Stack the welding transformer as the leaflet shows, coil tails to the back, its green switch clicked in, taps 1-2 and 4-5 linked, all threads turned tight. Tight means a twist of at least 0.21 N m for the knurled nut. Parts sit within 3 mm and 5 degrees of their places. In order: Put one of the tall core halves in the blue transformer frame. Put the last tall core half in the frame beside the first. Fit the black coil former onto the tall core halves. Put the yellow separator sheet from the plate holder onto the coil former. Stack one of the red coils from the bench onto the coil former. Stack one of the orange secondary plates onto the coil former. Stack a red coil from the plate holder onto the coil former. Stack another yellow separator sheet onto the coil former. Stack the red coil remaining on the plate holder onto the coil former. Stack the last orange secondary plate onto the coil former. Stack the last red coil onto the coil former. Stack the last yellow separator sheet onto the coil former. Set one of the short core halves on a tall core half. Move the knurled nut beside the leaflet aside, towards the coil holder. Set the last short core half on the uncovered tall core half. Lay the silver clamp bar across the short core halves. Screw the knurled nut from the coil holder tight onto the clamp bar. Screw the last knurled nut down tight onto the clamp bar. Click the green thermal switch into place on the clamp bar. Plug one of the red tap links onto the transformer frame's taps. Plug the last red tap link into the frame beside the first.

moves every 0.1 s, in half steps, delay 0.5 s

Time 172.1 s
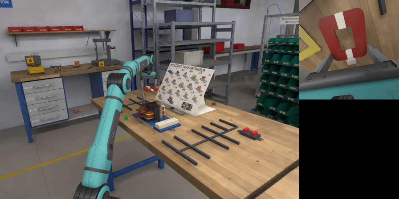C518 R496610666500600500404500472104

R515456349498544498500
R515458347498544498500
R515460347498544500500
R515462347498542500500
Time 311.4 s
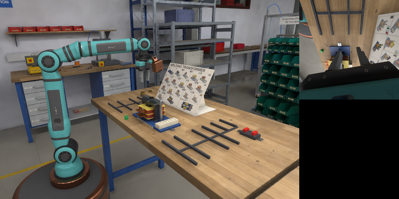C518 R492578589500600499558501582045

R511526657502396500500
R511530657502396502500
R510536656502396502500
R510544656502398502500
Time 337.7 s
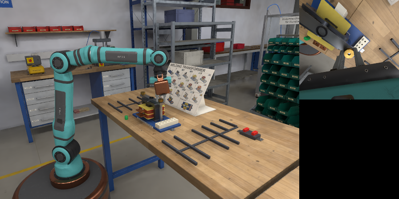C518 R514591518500600501596500472027

R498494498500584500500
R498494498500548500500
hold
hold
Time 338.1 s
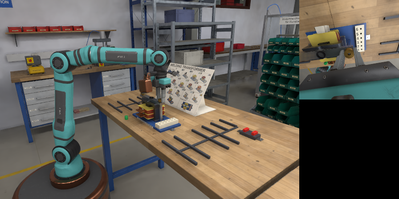C518 R514591518500600500545500411027

hold
hold
R498494498500500500510
R498494498500500500509
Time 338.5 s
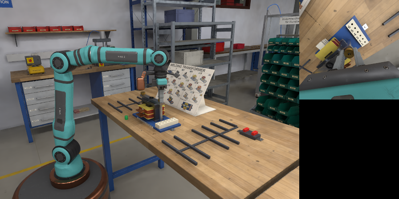C518 R514591518500600500510500400027

hold
hold
R498498500500486500500
R498498500500460500500
R498498500500424500500
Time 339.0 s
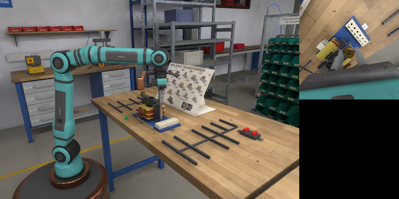C518 R514590517500600500509500400036

R496498501500392500500
R496498499500372500500
R496496499500364500500
R498496498500360498500
R498496500500360498500
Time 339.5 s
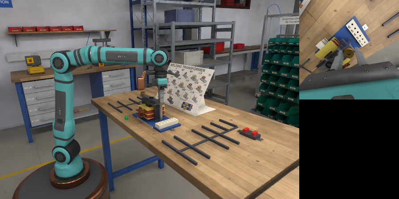C518 R515591517500600500522500403036

R496498501500358498500
R496498501500360500500
R496498501500360500500
R498496500500360500500
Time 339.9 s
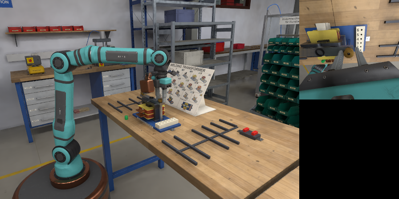C518 R514591517499600500582501443036

R498496500500358500500
R498496498500358500500
R496498499502360500500
R496498499502360500500
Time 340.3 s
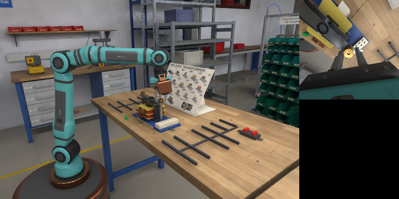C518 R514591517500600500597500522036

R496498499502360500500
R498496500500358498500
R498496500500360500500
R498496500500360500500
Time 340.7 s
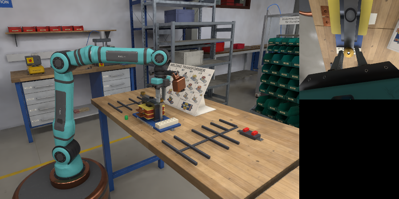C518 R515590517499600499548501587036

R498498498502360500500
R498498498502358500500
R496498499500358500500
R498496500500360500500
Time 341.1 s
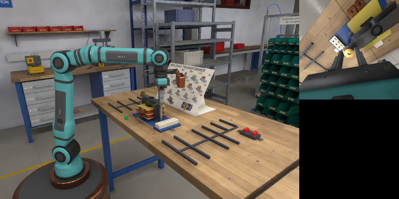C518 R514591517500600499468500595036

R498496500500360500500
R498496500500360502500
R498498500500370502500
R496498501500388500500
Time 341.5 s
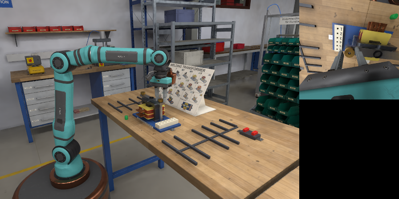C518 R514591517500600500408500540036

R496498501500418500500
R496498499500454500500
hold
hold
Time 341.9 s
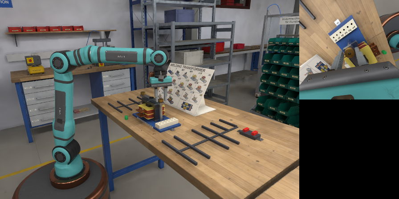C518 R515590517500600500409500459036

R498496500500500500464
hold
hold
hold
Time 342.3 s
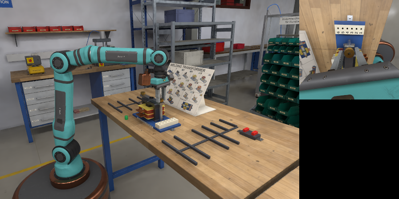C518 R514591517500600500436500423036

R498496500500516500500
R498496500500542500500
R498496500500576500500
R498496500500606500500
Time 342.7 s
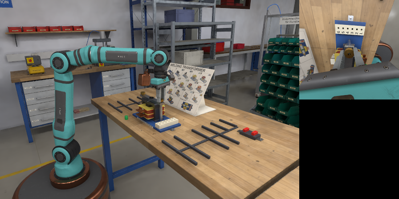C518 R514591517500600500436500423027

R498496500500628500500
R498496500500638500500
R498496500500642500500
R498496500500642500500
R500496502500642500500
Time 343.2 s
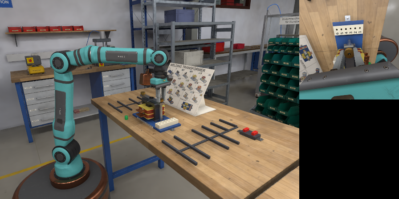C518 R514591517500600500418500443027

R500496502500642500500
R500496502500642498500
R500496500500644498500
R502496500500644498500
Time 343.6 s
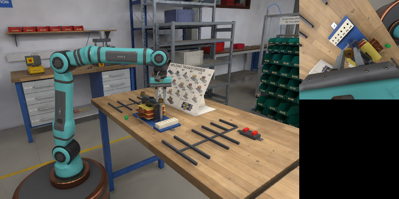C518 R514591517500600500402500519027

R502496500498642498500
R502496500498642498500
R502496500498642498500
R502496500498644498500
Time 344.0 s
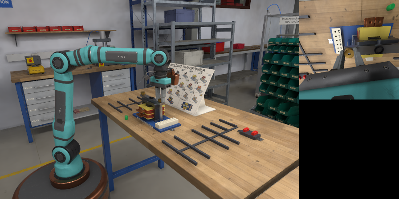C518 R514591517499600500448499585027

R502496498498642498500
R502496498498642498500
R502496498498642500500
R502496498498642500500
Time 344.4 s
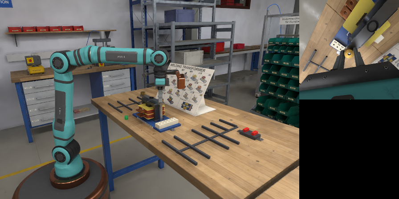C518 R514591518499600501528500596027

R500494498498642500500
R499494496498642500500
R499494496498644500500
R499494496498644500500
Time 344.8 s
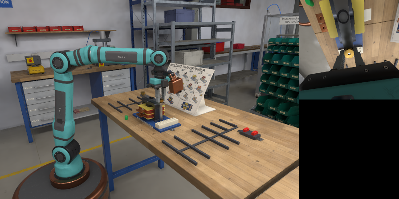C518 R514591518500600501590500544027

R499494496498644500500
R498494498498632500500
R498494498500614500500
R498494498500582500500
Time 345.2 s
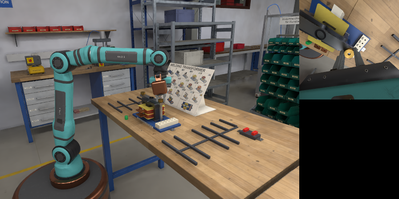C518 R514591518500600501593500463027

R498494498500548500500
hold
hold
hold
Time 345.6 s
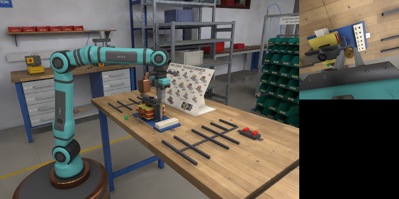C518 R514591518500600500537500407027

hold
R498494498500500500510
R498494498500500500509
hold
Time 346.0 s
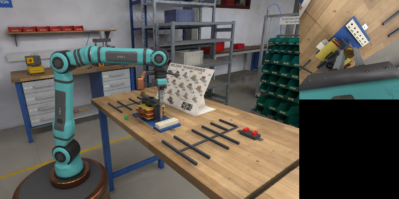C518 R515591518500600500510500400027

hold
R496498501500484500500
R496498501500456500500
R496498501500420500500
R498498498500390500500
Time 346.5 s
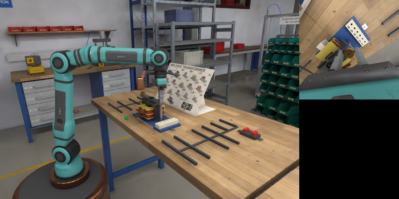C518 R515590517500600500509500400036

R498498498500370500500
R498496498500362500500
R496496501500360500500
R496496501500360500500
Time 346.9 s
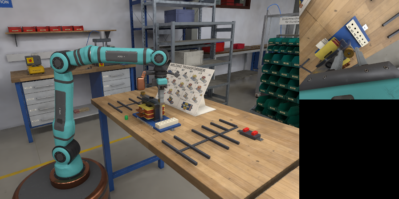C518 R514591517500600500524500403036

R496498501500358498500
R498498500500358498500
R498498500500360498500
R498496500500360500500
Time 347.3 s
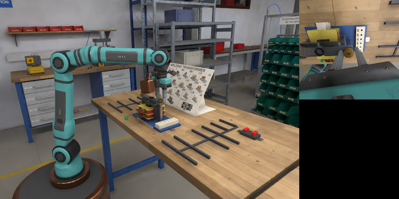C518 R515591517500600500584500445036

R496496499500360500500
R496496499500358500500
R496498499500360500500
R498498500502360500500
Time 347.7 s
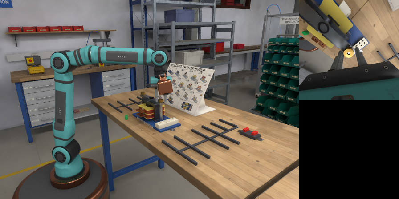C518 R515591517500600500597500525036

R498498500502360500500
R498498498502358500500
R496496499500358500500
R496496499500360500500
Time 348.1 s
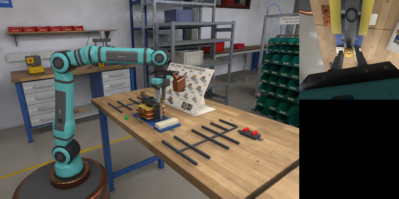C518 R514590517499600500546501589036

R498496500500360500500
R498498500502360500500
R498498500502368500500
R498498498500384500500
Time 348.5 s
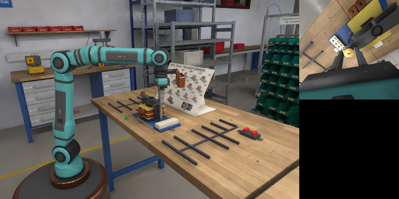C518 R515591517500600500466500594036

R498496498500414500500
R498496500500450500500
hold
hold
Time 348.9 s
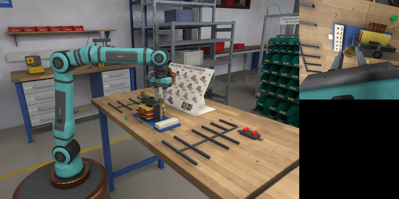C518 R515591517500600500407500538036

R496498499500500500464
hold
hold
hold
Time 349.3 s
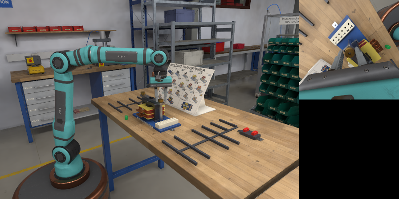C518 R515590517500600500400500491036

R500498500500516500500
R500498500500542500500
R500498500500578500500
R500498500500608500500
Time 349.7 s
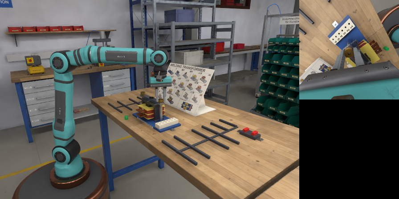C518 R514590517500600500400500490027

R500498500500628500500
R500498500500638500500
R500498500500642498500
R500498500500642498500
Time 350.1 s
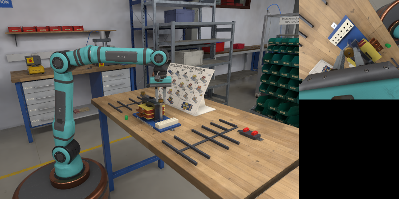C518 R514590517500600500401500510027

R500498500500642498500
R500496500500642498500
R500496500498644498500
R500496498498644500500
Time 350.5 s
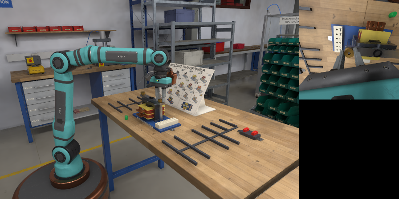C518 R514591517499600500436499577027

R500496498498642500500
R500496498498642500500
R500496498498642498500
R500496498498642498500
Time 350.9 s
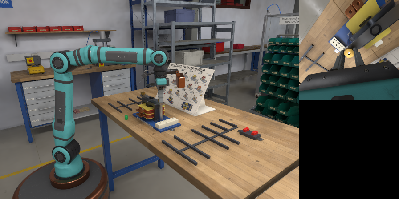C518 R514591518500600500514500599027

R500496498498642500500
R500496498498644500500
R500496498498636500500
R500496500500618500500
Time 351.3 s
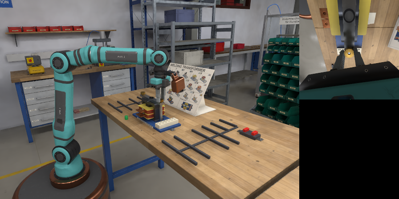C518 R514591518500600501583500556027

R500496502500586500500
R500498500500550500500
hold
hold
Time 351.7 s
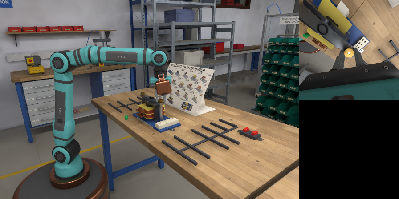C518 R514591517500600500598500478030

hold
hold
R500498500500522498500
R500498500500542498500
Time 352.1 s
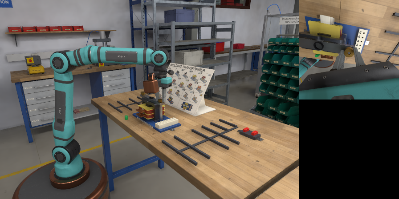C518 R514590517499600500582500443028

R500498500500560498500
R500498498500564500500
R500498498500548500500
hold
hold
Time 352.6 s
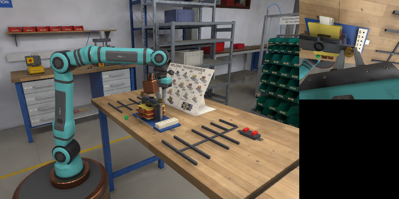C518 R514591518500600500579500439027

hold
hold
R498496498500502498510
hold
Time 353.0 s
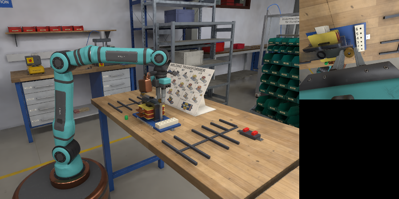C518 R514591518500600500557500418029

hold
R496498501500502500500
R496488501
R498470500
R479456507
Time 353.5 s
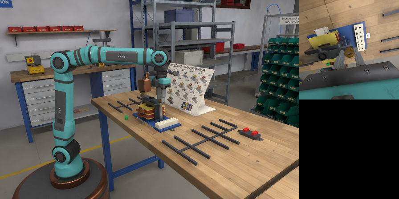C518 R515591517500600500555500417039

R445452519500498500500
R407470533500498498497
R379500544500496500500
R367534548
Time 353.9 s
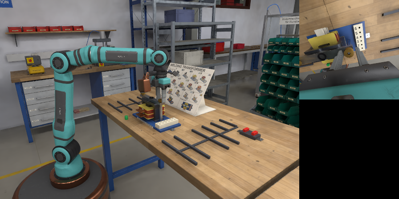C518 R514590517500600500554500416039

R365554549500496500500
R367564548
R367570548500496500500
R377578544
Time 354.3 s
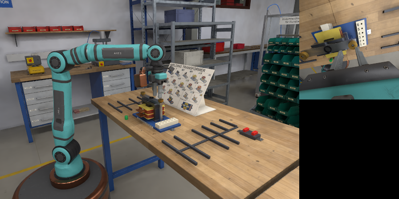C518 R505584521500600500555500416036

R392586539
R416582529
R447568520
R474546510
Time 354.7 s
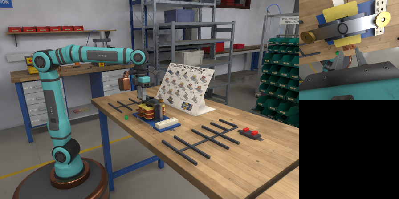C518 R483593529501600500557499418036

R488524503
hold
hold
R498498498500498500500
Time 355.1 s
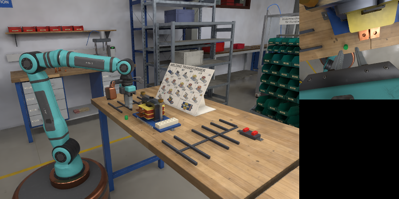C518 R465607535500600500557499418036

hold
hold
R498512500
R498528500
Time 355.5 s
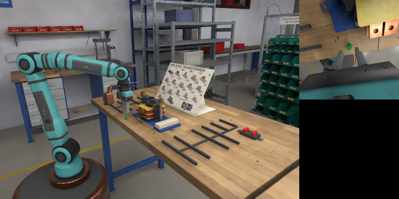C518 R463612536500600500557500418036

R498544500
R500546498
R498540498
R498528498
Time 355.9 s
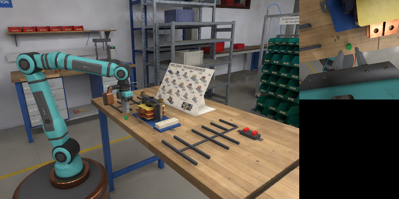C518 R463612536500600500558500419036

hold
hold
hold
R498498500500500500464
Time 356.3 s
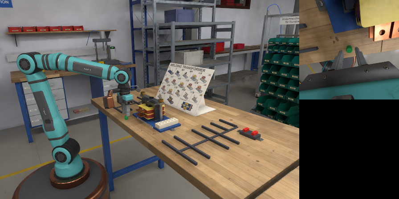C518 R463619536500600500558500419036

hold
hold
hold
R498496498
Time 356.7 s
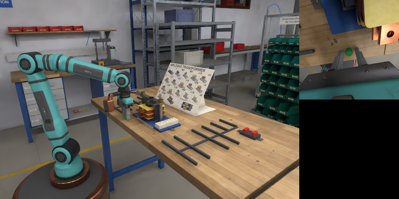C518 R463622536500600500558500419036

R498480498
R498462498
R498450500
R498450500
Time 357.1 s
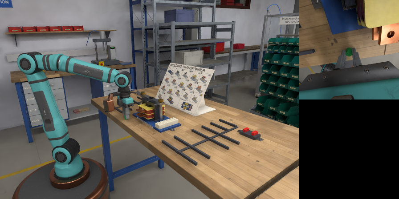C518 R463622536500600500558500419018

R498464500
R498480498
hold
hold
